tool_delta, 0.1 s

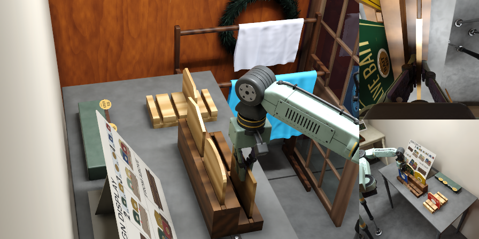R 178 874 924, 0 100 0, 97 0 24, 7. Base. Camera 1006, 1 62 79, 100 -2 0

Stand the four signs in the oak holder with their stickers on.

R500500514500500500493 B500500500
